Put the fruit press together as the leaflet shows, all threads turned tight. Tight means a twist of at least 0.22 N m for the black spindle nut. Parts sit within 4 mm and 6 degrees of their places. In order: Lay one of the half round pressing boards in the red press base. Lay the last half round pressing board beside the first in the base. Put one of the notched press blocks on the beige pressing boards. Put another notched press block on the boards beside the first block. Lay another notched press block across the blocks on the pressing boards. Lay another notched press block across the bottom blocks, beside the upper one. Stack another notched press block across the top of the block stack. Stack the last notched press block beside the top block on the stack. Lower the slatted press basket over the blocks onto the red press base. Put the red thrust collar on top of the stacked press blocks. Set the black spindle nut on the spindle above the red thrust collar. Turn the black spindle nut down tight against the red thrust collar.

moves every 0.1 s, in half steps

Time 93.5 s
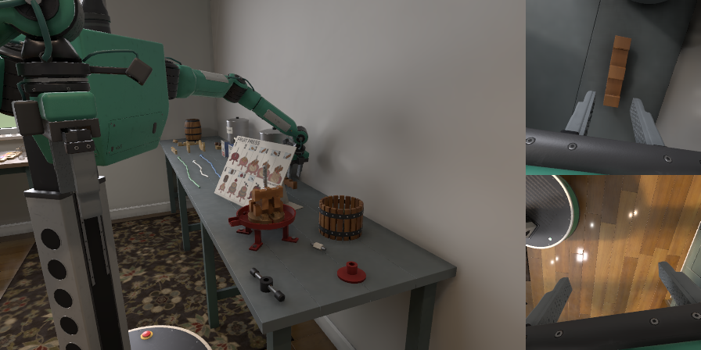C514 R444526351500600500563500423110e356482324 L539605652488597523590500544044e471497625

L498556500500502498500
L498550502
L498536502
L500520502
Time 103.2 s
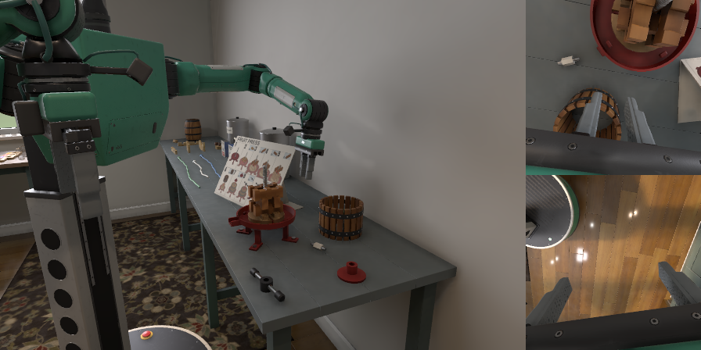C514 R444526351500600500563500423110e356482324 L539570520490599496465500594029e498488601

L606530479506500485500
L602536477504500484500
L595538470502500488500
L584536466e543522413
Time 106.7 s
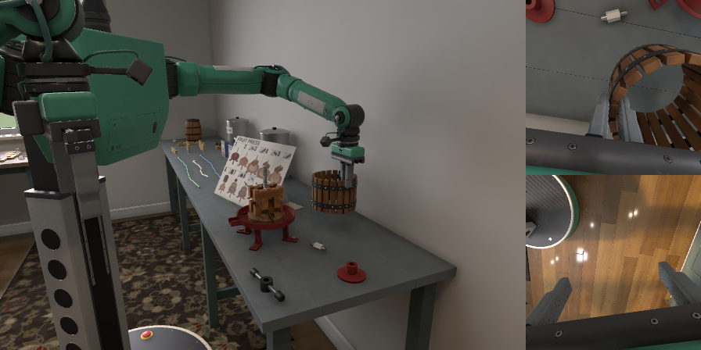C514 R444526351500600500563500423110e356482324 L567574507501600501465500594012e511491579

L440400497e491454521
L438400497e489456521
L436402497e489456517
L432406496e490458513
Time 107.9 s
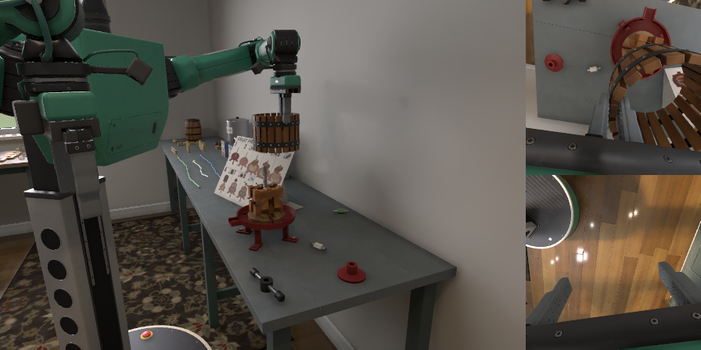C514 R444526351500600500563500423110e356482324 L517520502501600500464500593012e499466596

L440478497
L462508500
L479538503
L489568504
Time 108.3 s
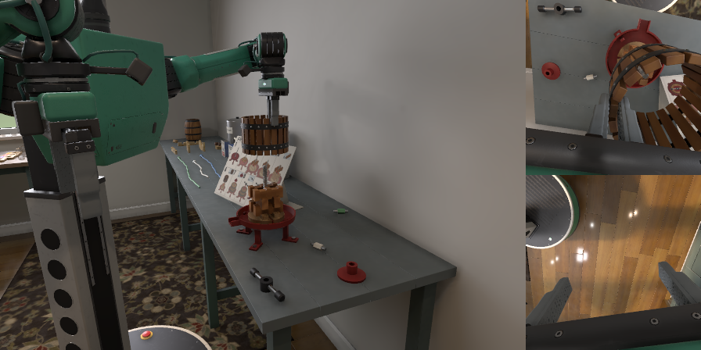C514 R444526351500600500563500423110e356482324 L510525502500600500464501593012e499466596

L493586507
L493594507
L491586507e516532486
L491566505e516524484
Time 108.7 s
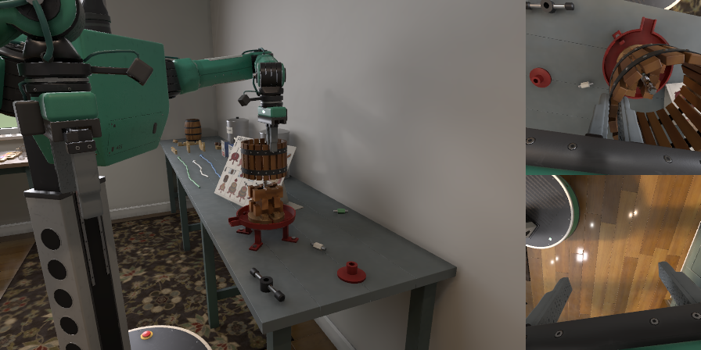C514 R445526351500600500563500423110e356482324 L509544502500600499465501593012e501475596

L493542505502500500500e514518484
L495518503e513506484
L497504504e511502483
Le510500485
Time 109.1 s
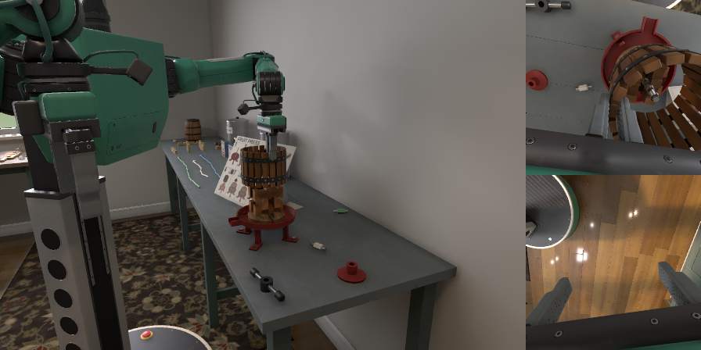C514 R444526351500600500563500423110e356482324 L508548502500600500465501594012e501477596

hold
hold
L502520502504502501500
L504544501506504499500
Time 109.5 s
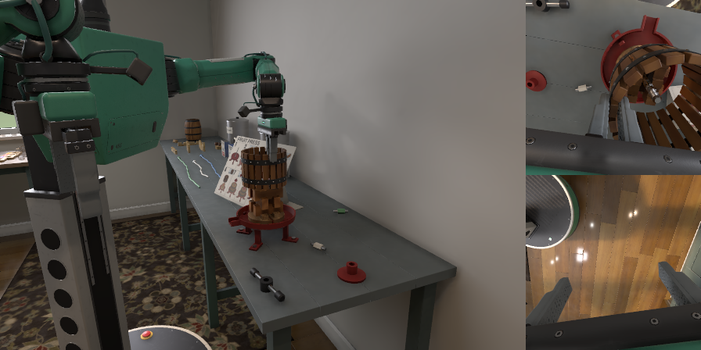C514 R444526351500600500563500423110e356481324 L509552502501600501466500594012e502478595

L504566503506502499500e522522471
Re508510497 L499576504e520530475
L497578506e518538476
Re508510497 L497572504e513536478
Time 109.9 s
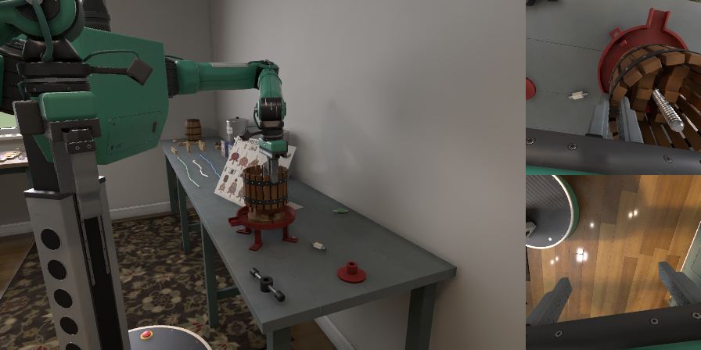C514 R445525351500600500563500423110e356482324 L509568502501600502466499594012e504485592

L499554504e513526478
L497538504e513518482
Re508502497 L500524502e513510482
L497524504e511510483
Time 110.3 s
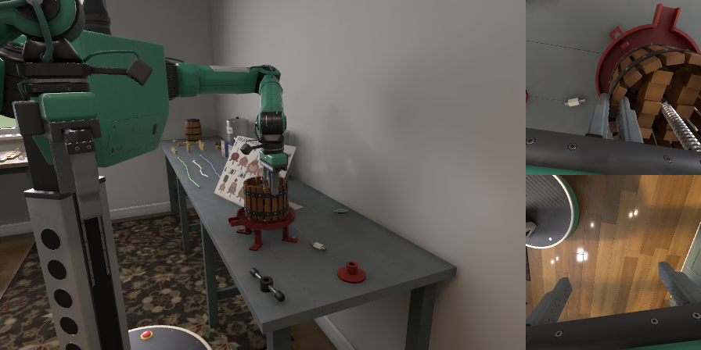C514 R445525351500600500563500423110e356483323 L510577502501600502466499594012e505490591

L497520504
L497520504
L500510502
hold
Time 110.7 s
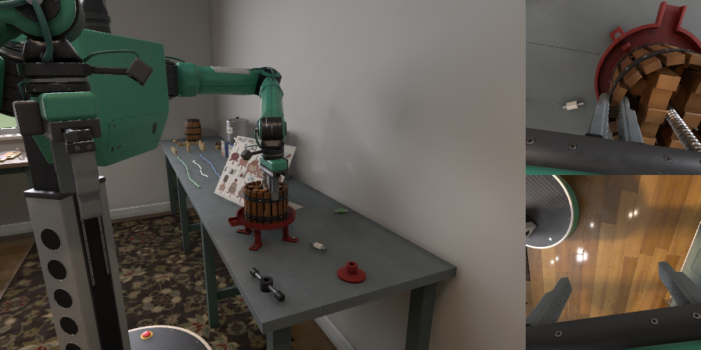C514 R444526351500600500563500423110e356482324 L509580502501600502466498594012e506492590

L497498504
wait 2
L499502504500500500510
L499502504500500500507
L497500504
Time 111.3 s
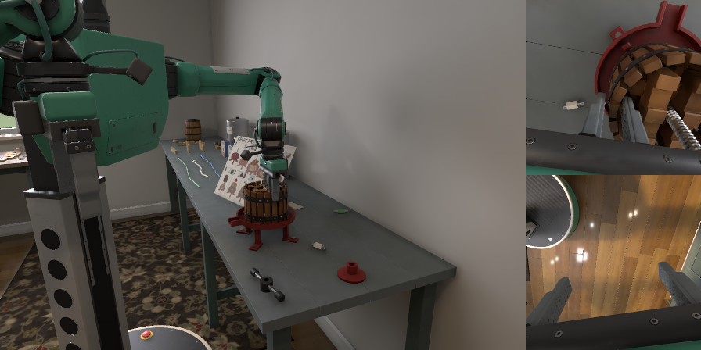C514 R444526351500600500563500423110e356482324 L509581503502600502466499594019e505492590

hold
hold
hold
L498476502
L498452502
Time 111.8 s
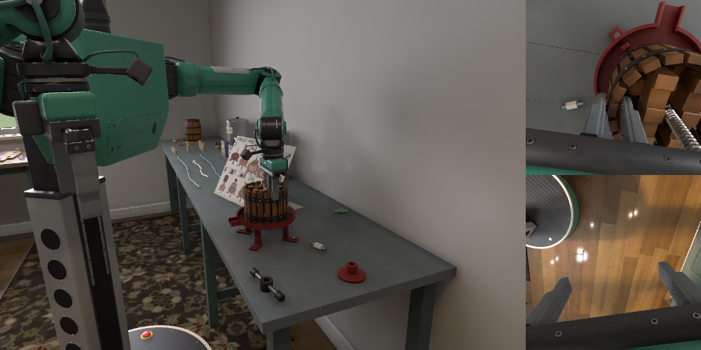C514 R444526351500600500563500423110e356482324 L509579503501600502466498594019e505491590

L498444502
L500450500
L509468491500504502500
L521488481500510502500e519490468
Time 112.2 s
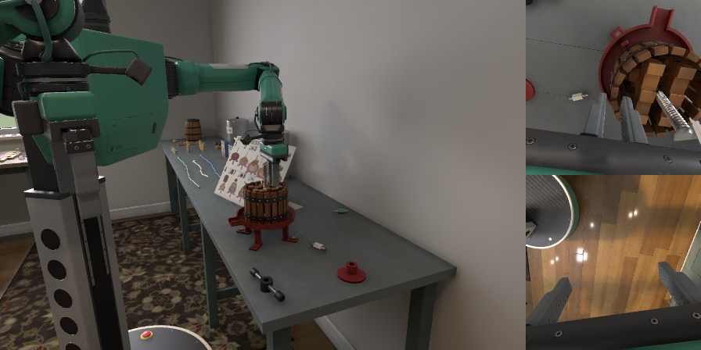C514 R444526351500600500563500423110e356482324 L510569501501600502467498594019e505487591

L538506463500516500500e530498448
L552514447498522500500e537506431
L562522434498528500500e539510417
L571526430498530500500
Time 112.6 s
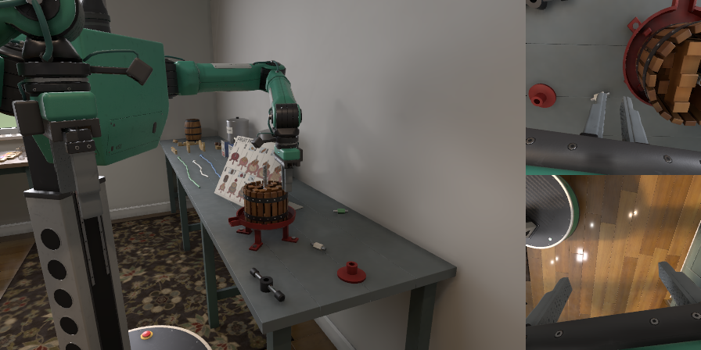C514 R445526351500600500563500423110e356482324 L521571490501600502483499598019e511487579

L572534426498532500500
L571540428498534500500
L569546429498532500500
L566552433498532498500
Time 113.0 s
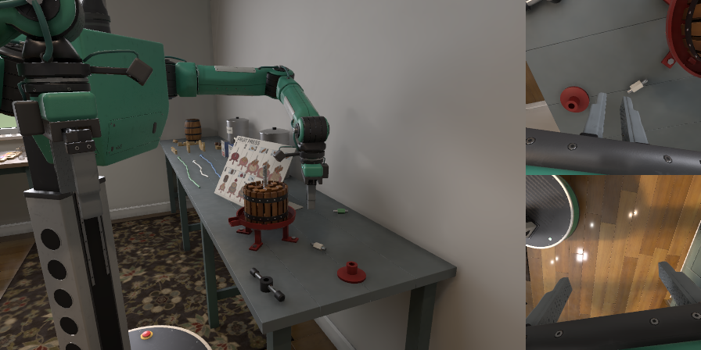C514 R444526351500600500563500423110e356482324 L536580474500600501506499600019e517493561

L564558435498532498500
L564562439498530500500
L562564447498524500500
L561564456498514498500
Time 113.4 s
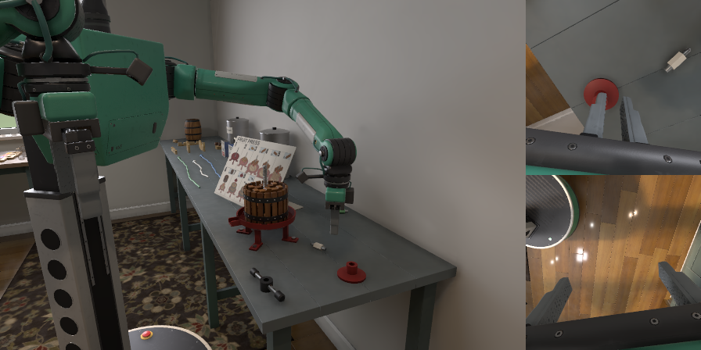C514 R444526351500600500563500423110e356482324 L550593460499600501528500596019e518503542

L551554469498506498500
L537540481498502498500
L519522495
L506506501
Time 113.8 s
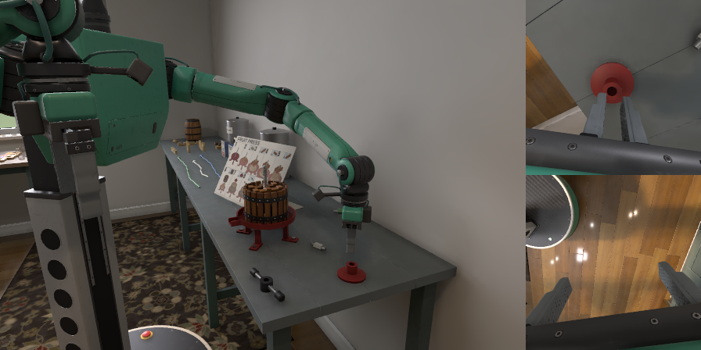C514 R444526351500600500563500423110e356482324 L559602455499600500531500595019e516510532

hold
hold
hold
hold
L498518502500500500533
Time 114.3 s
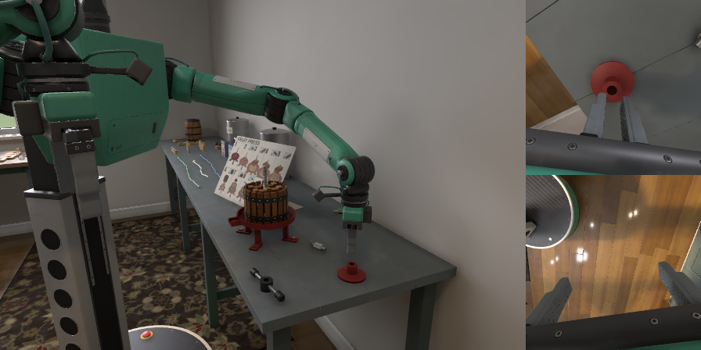C514 R444526351500600500563500423110e356482324 L559602455500600500530500595019e516510532

L500538500
L500552500502500498500
L500554500
L498548500
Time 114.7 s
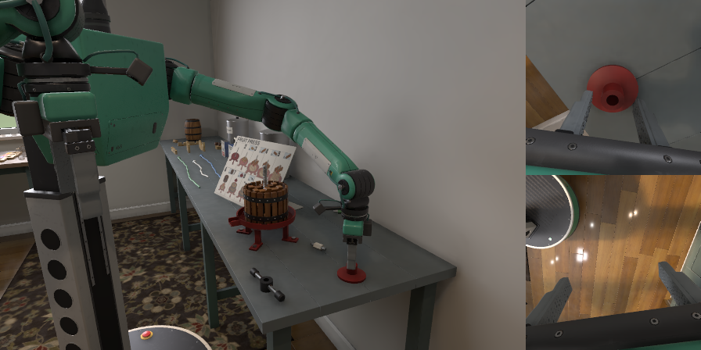C514 R444526351500600500563500423110e356482324 L559611455500600501531499595052e514516527

L497536504
L497518504
hold
hold
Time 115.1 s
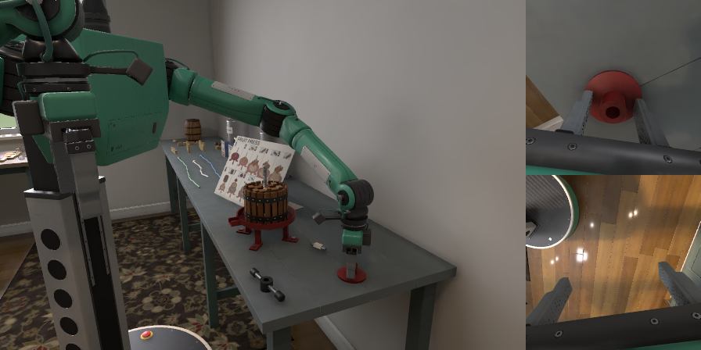C514 R444526351500600500563500423110e356482324 L559617454501600501531499595052e513519526

hold
hold
hold
L498496502
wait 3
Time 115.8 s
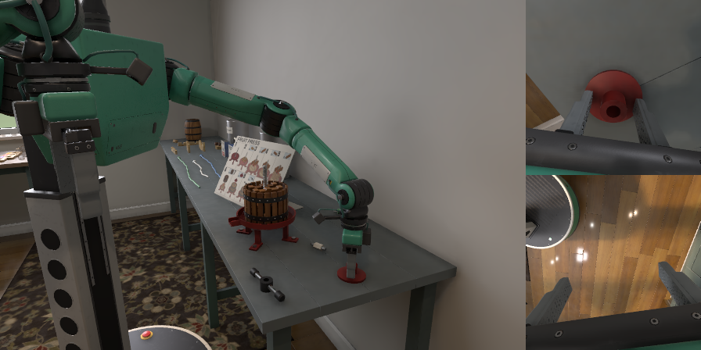C514 R444526351500600500563500423110e356482324 L559617454501600501531499595052e513519526

L497498504500500500460
L497498504500500500460
L500498502500500500460
L500500502500500500490
